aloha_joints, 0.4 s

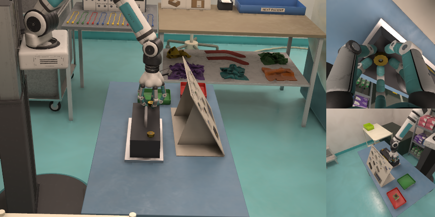R joints 29 36 108 0 36 87, 508 -245 930, 0 0 -100, -42 -91 0, 37, tips 0 -26 147, 26 -8 147, 16 21 146, -16 22 147, -25 -8 147. Torso joints 760. Base. Camera 204 -1991 1802, 18 87 -45, 98 -18 4
[0.499, 0.637, 1.880, -0.006, 0.627, 1.513, 0.23, 0.000, -0.026, 0.147, 0.026, -0.008, 0.147, 0.016, 0.021, 0.146, -0.016, 0.022, 0.147, -0.025, -0.008, 0.147, 0.760, 0.000, 0.000, 0.000]

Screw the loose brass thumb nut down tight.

[0.500, 0.636, 1.879, -0.001, 0.626, 0.669, 0.23, 0.000, -0.027, 0.146, 0.026, -0.008, 0.146, 0.015, 0.021, 0.146, -0.016, 0.021, 0.147, -0.025, -0.008, 0.147, 0.760, 0.000, 0.000, 0.000]
